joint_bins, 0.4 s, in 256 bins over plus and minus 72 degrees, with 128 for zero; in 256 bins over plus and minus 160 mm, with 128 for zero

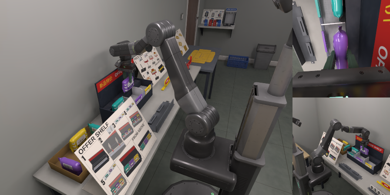R joints 18 42 63 0 75 -108, 595 -244 228, 0 0 -100, 100 0 0, 29. Torso joints 508. Base. Camera 4 684 784, 37 -75 -54, -91 -42 -4

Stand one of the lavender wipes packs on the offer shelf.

128 129 129 128 126 128 60 128 128 128 128
